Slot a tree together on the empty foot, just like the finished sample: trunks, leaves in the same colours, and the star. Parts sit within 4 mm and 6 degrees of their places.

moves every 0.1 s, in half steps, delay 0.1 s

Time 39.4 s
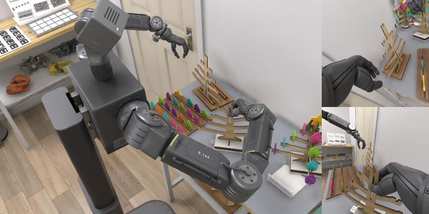C542 R543734489446579527522482596000t513534603i518547605m504545605r490561602l477563592e534699386 L499735596509598482401511510016t512475604i518446605m503447605r490446602l477444592e406670584

hold
hold
hold
Rt498491501i500506500m500507500
Rt498486502
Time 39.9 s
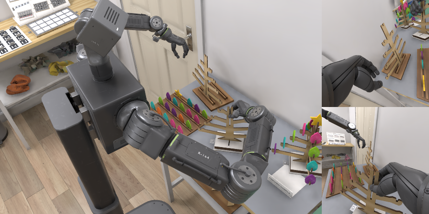C542 R543736489446579528522482596000t513533603i518547605m504545605r490561602l477563592e533699386 L499735596509598482401511510016t512475604i518446605m503447605r490446602l477444592e406670584

Rt497482502i499506500m501507500
Rt499495501i500506500m500507500
Rt501504499i500503500m500504500
Rt501508499i501501500m499502501
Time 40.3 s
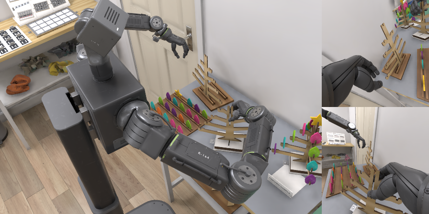C542 R543736489446579527522482596022t511520605i517554605m504554604r490561602l477563592e533699386 L499735596509598482401511510016t512475604i518446605m503447605r490446602l477444592e406670584

Rt501506499
hold
hold
R501480498 L500480496
R505460498t500501500 L502458492
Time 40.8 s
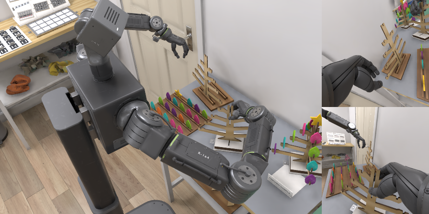C542 R543736489446579527522482596015t512527604i518555605m504555605r490561602l477563592e533699386 L499735596509598482401511510016t512475604i518446605m503447605r490446602l477444592e406670584

R520436497501500498500 L508432484498494499500
R536426492500502496500 L518414475496486500500
R566438474496506491500 L526406464490472497500
R591460453491510486500e509466491 L535406455488462498500
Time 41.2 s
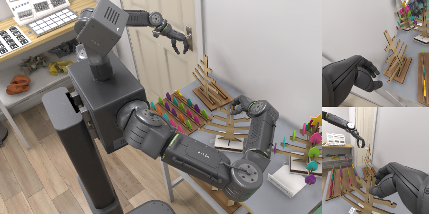C542 R546728488446580528522482596014t512528604i518555605m504555605r490561602l477563592e534697386 L500726594509598481401511507016t512475604i518446605m503447605r490446602l477444592e404668584

R596482422489512483500e498464470 L539414448484456496500
R586492396488514480500e485462447 L541422445484452496500
R568502375487516477500 L542428443482452495500
R552512367485516476500 L543432441482452495500
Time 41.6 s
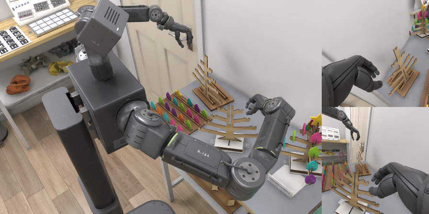C542 R560724479455585526527485595014t512528604i518555605m504555605r490561602l477563592e535691382 L506713587515596477402512485016t512475604i518446605m503447605r490446602l477444592e403664584

R532534367485516476500 L547436437482452495500e536460501
R513556378487516477500 L552442432484456496500
R492576396488514480500 L552454435488466498500
R478584414489512483500 L551466439492478498500
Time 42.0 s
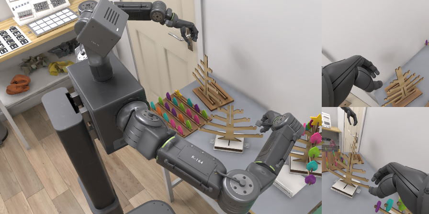C542 R568728458469592524534487593014t512528604i518555605m504555605r490561602l477563592e528686369 L514702577523593473410511459016t512475604i518446605m503447605r490446602l477444592e407659584

R476578426490508488500 L541484447
R481566433 L530496460
R492546439497502496500 L518502474
R500528448
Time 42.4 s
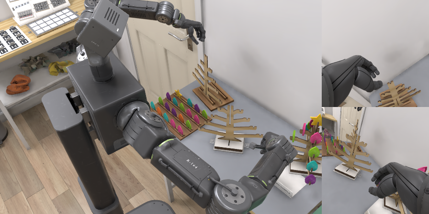C542 R565741445477595521538489592014t512528604i518555605m504555605r490561602l477563592e521683361 L521699568526592473414510450016t512475604i518446605m503447605r490446602l477444592e415655584

R503514465
R503506481
hold
hold
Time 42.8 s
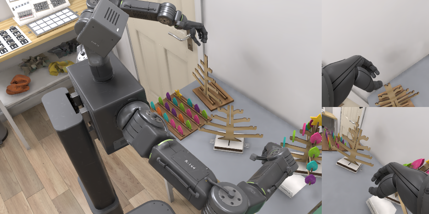C542 R566745438478595520538489592014t512528604i518555605m504555605r490561602l477563592e518681358 L523699567527592472414510450016t512475604i518446605m503447605r490446602l477444592e417654584

R498498499
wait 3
R497498501
R496498503 L495500502
hold
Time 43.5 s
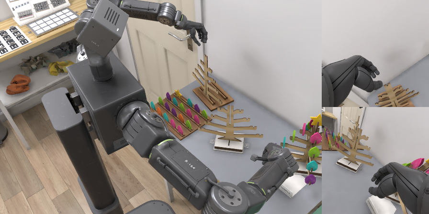C542 R566745438478595520538489592014t512528604i518555605m504555605r490561602l477563592e518681358 L523699567527592472414510450016t512475604i518446605m503447605r490446602l477444592e417655584

hold
hold
L498498499
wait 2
L503516495
L506536492
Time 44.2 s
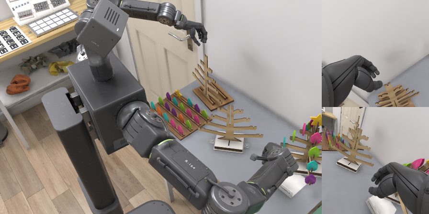C542 R566745438478595520538489592014t512528604i518555605m504555605r490561602l477563592e518681358 L523699567527592472414510450016t512475604i518446605m503447605r490446602l477444592e417655584

L512558486498500499500
L513570484
L513572484e533520502
L509568487e529518502
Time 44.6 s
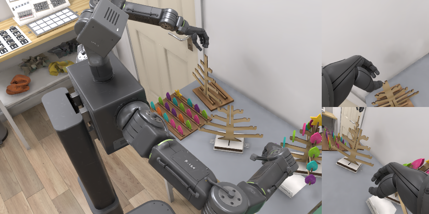C542 R566745438478595520538489592014t512528604i518555605m504555605r490561602l477563592e518681358 L525706565527592472414510450016t512475604i518446605m503447605r490446602l477444592e420657584

L505554491
L501542494
L499524497500498500500
L498512499
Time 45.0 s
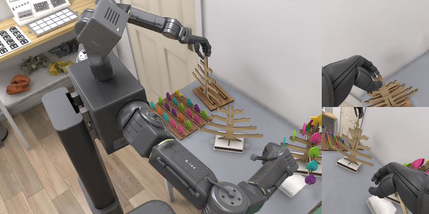C542 R566745438478595520538489592014t512528604i518555605m504555605r490561602l477563592e518681358 L526716564527592472414510450016t512475604i518446605m503447605r490446602l477444592e423660584

hold
hold
hold
Lt501494500i500506500m500507500r500492500l500492500
Lt501491500
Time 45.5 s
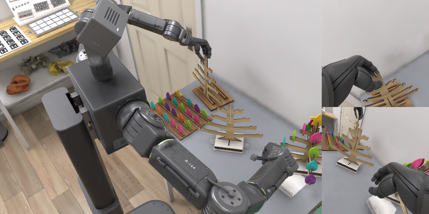C542 R566745438478595520538489592014t512528604i518555605m504555605r490561602l477563592e518681358 L526718563527592472414510449016t512475604i518446605m503447605r490446602l477444592e424660584

Li500506500r500494500
Lm500502500
Lt500496499
Lt500495498m500502500
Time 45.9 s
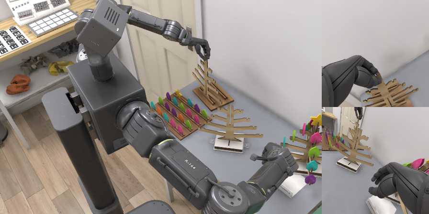C542 R566745438478595520538489592014t512528604i518555605m504555605r490561602l477563592e518681358 L526718563527592472414510449002t513467605i518453606m503452606r490439602l477437592e424660584

Lt500493497
Lt500493497i500502499m500503499
Lt500492497i500503499m500504498
Lt500491496i500504498m500505497
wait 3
L498494499
L498488499
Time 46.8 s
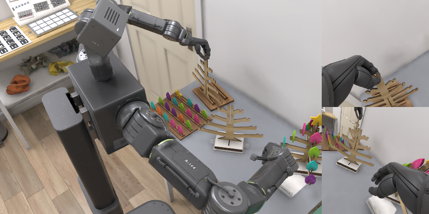C542 R566745438478595520538489592014t512528604i518555605m504555605r490561602l477563592e518681358 L526718563527592472414510449000t513465603i518453605m503453605r490439602l477437592e424660584

L497476496
L498462492
L499440484
L501422473
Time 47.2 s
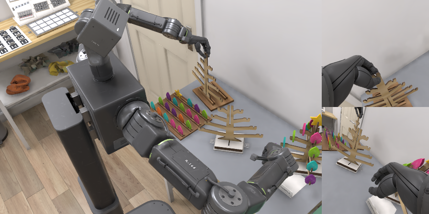C542 R566745438478595520538489592014t512528604i518555605m504555605r490561602l477563592e518681358 L526714563527592472414510449000t513465603i518453605m503453605r490439602l477437592e423659584

L503408456e509456491
L506400438500502500500i499502500m501500500e517450489
L508398416500504500500i499504500m501501501e528446485
L509400401500510500500i499506499m502501501e541442479
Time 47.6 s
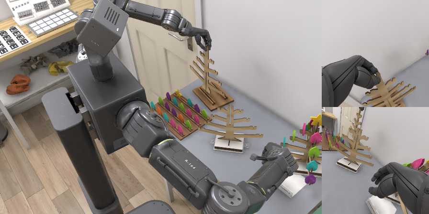C542 R566745438478595520538489592014t512528604i518555605m504555605r490561602l477563592e518681358 L527700556527592472414510449000t513465603i518451606m503452605r490439602l477437592e424654583

L513406389500516500500i499508498m501504499e546442477
L516410384500524500500i500509497m500506497e551442473
L518414381500532500500i500508497m499507496e554448470
L520414381501540498500e555452468
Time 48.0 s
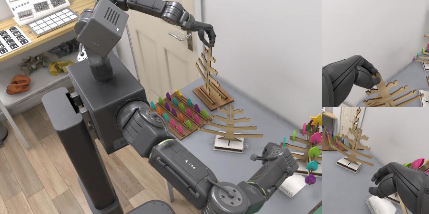C542 R566745438478595520538489592014t512528604i518555605m504555605r490561602l477563592e518681359 L530685538525592470410510457000t512465603i517453606m504452606r490439602l477437592e431644580

L523412383499546497500e557458465
L525412384499550497500e563464463
L527412385499550497500e566470460
L529412386499550497500e573476457
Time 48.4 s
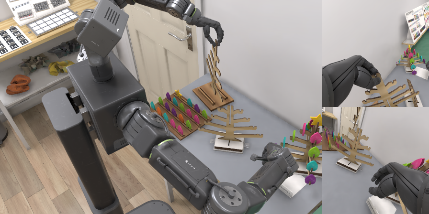C542 R566745438478595520538489592014t512528604i518555605m504555605r490561602l477563592e518681358 L534671520517592465402511481000t512465603i518454606m503453605r490439602l477437592e440637574

L529420389499548497500e575480452
L528430391499544497500
L526452399499536497500
L524472408499530497500
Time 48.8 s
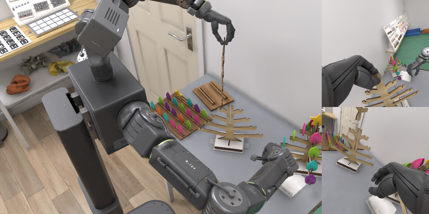C542 R566745438478595520538489592014t512528604i518555605m504555605r490561602l477563592e518681358 L539659502508592462401511506000t512465603i518454606m503453605r490439602l477437592e451633567

L516498427498520499500
L511518445498514499500
L505528464
L501530480
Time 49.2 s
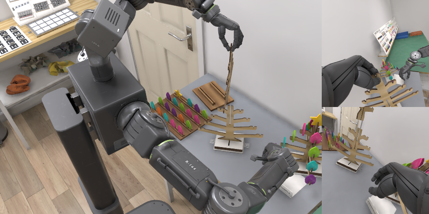C542 R566745438478595520538489592014t512528604i518555605m504555605r490561602l477563592e518681358 L542659490504592461402511518000t512465603i518454606m503453605r490439602l477437592e461633561

L498524490
L497518496
hold
hold
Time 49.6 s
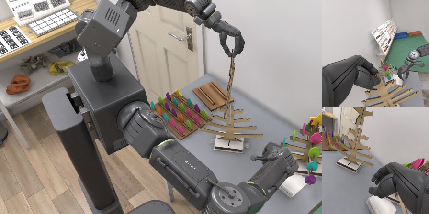C542 R566745438478595520538489592014t512528604i518555605m504555605r490561602l477563592e518681358 L543663488504592461402512519000t512465603i518454606m503453605r490439602l477437592e462635560

hold
hold
hold
hold
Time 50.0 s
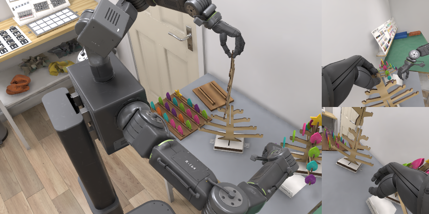C542 R566745438478595520538489592014t512528604i518555605m504555605r490561602l477563592e518681358 L543663488504592461402512519000t512465603i518454606m503453605r490439602l477437592e463635560

hold
L496498503
hold
hold
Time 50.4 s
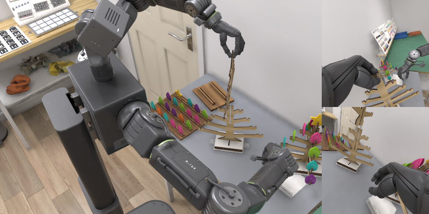C542 R566745438478595520538489592014t512528604i518555605m504555605r490561602l477563592e518681358 L543663488504592461402512518000t512465603i518454606m503453605r490439602l477437592e463635560

L494498503498500499500
L495500504
L495500509497500496500e494502508
L495502513496498495500e490502511
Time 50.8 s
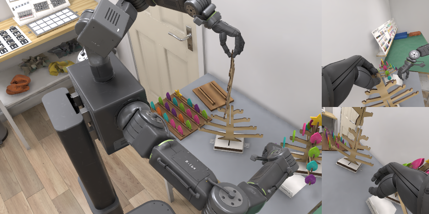C542 R566745438478595520538489592014t512528604i518555605m504555605r490561602l477563592e518681358 L543663488504592460402512518000t512465603i518454606m503453605r490439602l477437592e462635561

L494502515494498494500
L494504515493498496500
L495504513493498496500
L495504509
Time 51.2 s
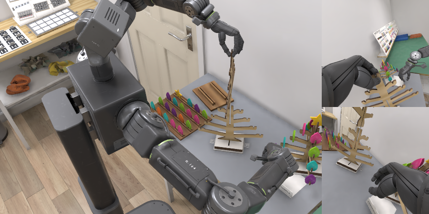C542 R566745438478595520538489592014t512528604i518555605m504555605r490561602l477563592e518681358 L543664490507590458403515517000t512465603i518454606m503453605r490439602l477437592e460636563

L497504505
hold
hold
L495500502
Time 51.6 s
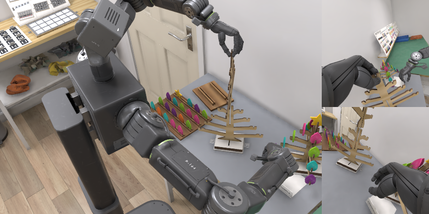C542 R566745438478595520538489592014t512528604i518555605m504555605r490561602l477563592e518681358 L543664491508590456403516516000t512465603i518454606m503453605r490439602l477437592e460637564

hold
hold
hold
hold
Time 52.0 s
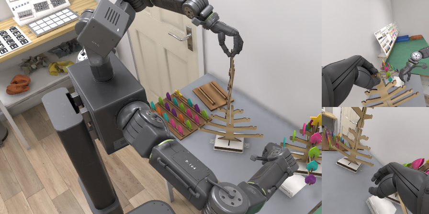C542 R566745438478595520538489592014t512528604i518555605m504555605r490561602l477563592e518681358 L543665491508590456403516516000t512465603i518454606m503453605r490439602l477437592e460637564

hold
hold
L497500501
L498502499
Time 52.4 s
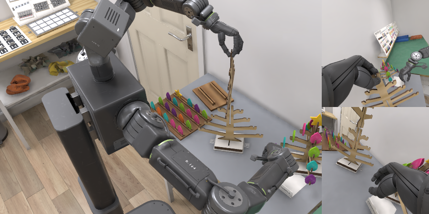C542 R566745438478595520538489592014t512528604i518555605m504555605r490561602l477563592e518681358 L543665491508590456403516516000t512465603i518454606m503453605r490439602l477437592e460637564

L498506499
L496508498
L496510500
L496510500
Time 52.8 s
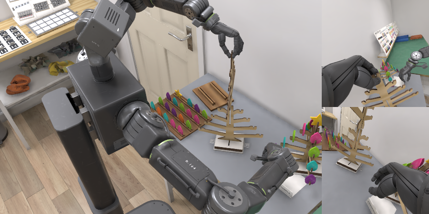C542 R566745438478595520538489592014t512528604i518555605m504555605r490561602l477563592e518681358 L543666491508590456403516516000t512465603i518454606m503453605r490439602l477437592e460637564

L496510503
hold
hold
hold
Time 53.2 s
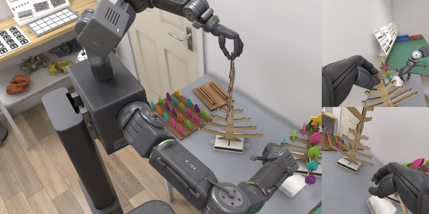C542 R566745438478595520538489592014t512528604i518555605m504555605r490561602l477563592e518681358 L543667491508590456403516516000t512466603i518454606m503453605r490439602l477437592e460638564

L496500500
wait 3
L496510500499502497500
L494524499
L494546499
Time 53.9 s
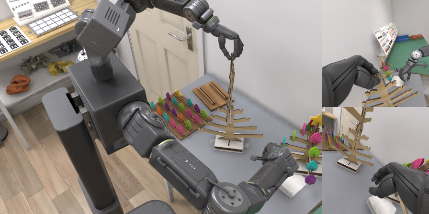C542 R566745438478595520538489592014t512528604i518555605m504555605r490561602l477563592e518681358 L543668491508590456403516516000t512466603i518454606m503453605r490439602l477437592e460638564

L494564499e506518506
L496576500
L495580497
L495574497
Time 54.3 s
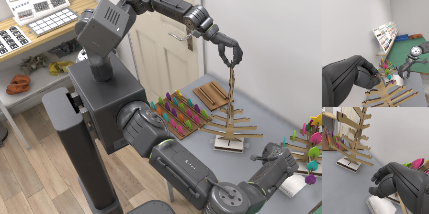C542 R566745438478595520538489592014t512528604i518555605m504555605r490561602l477563592e518681358 L543677491508589456403517517000t512466603i518454606m503453605r490439602l477437592e461641565

L495564497
L496548500
L496532500
L496518500
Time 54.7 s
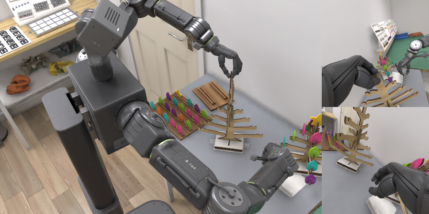C542 R566745438478595520538489592014t512528604i518555605m504555605r490561602l477563592e518681358 L543688490508589456403517517000t512466603i518454606m503453605r490439602l477437592e462645566

hold
hold
hold
hold
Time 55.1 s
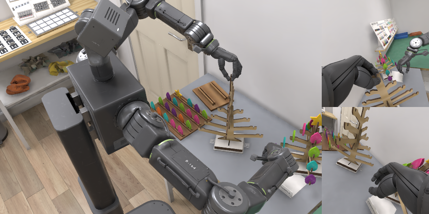C542 R566745438478595520538489592014t512528604i518555605m504555605r490561602l477563592e518681358 L542690490508589456403517517000t512466603i518454606m503453605r490439602l477437592e463646566

L495502502
L495506502500502500500
L496510500
L496512500
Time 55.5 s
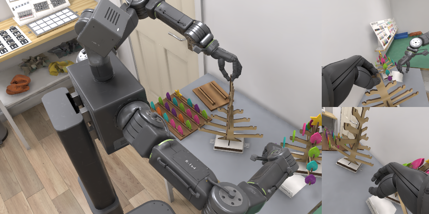C542 R566745438478595520538489592014t512528604i518555605m504555605r490561602l477563592e518681358 L542691490508589456403517517000t512466603i518454606m503453605r490439602l477437592e463646566

L496514500e505500496
L496514500e504500497
L496510500
hold
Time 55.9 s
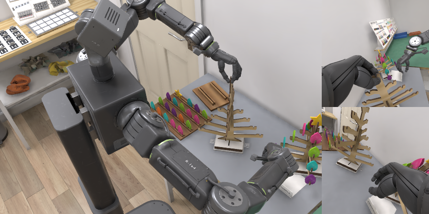C542 R566745438478595520538489592014t512528604i518555605m504555605r490561602l477563592e518681358 L542693490508589456403517518000t512466603i518454606m503453605r490439602l477437592e463647566

hold
hold
hold
L496516498
L497534496502500501500
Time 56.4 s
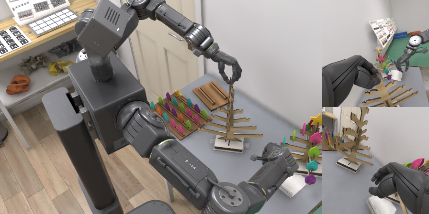C542 R566745438478595520538489592014t512528604i518555605m504555605r490561602l477563592e518681358 L542694490508589456403517518000t512466603i518454606m503453605r490439602l477437592e463647566

L497556496
L497568496
L496574498
L494574499
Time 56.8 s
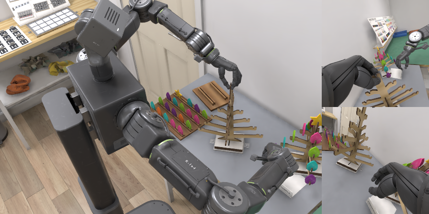C542 R566745438478595520538489592014t512528604i518555605m504555605r490561602l477563592e518681358 L542701489507590456403516518000t512466603i518454606m503453605r490439602l477437592e465651566

L492562498501498498500
L489550494504498497500
L490534493e508526498
L492520494e506514497
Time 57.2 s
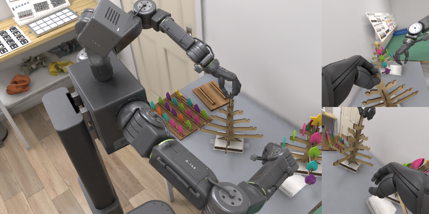C542 R566745438478595520538489592014t512528604i518555605m504555605r490561602l477563592e518681358 L542712489508590457403517518000t512466603i518454606m503453605r490439602l477437592e467659567

L493512496e504502497
L496504500500504500500e505500496
L497502501500506500500e506492494
L497500501500510500500
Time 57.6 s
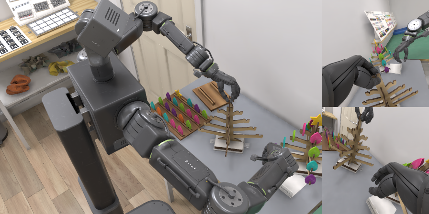C542 R566745438478595520538489592014t512528604i518555605m504555605r490561602l477563592e518681358 L541715488508590458403517518000t512466603i518454606m503453605r490439602l477437592e467661566

L497500501500510500500
L497500501500510500500
hold
L497498501501500498500
